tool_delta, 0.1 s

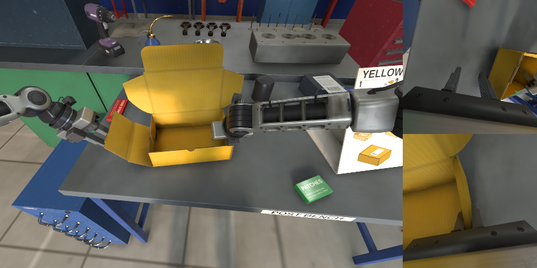R 81 474 405, -5 87 49, 99 0 11, 9. L -294 451 369, 51 85 14, 85 -52 10, 40. Base. Head 0 49. Camera 498, 0 75 66, 100 0 0

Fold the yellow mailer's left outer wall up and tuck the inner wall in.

R489503519499501501498 L500509521495502499500 B500500500
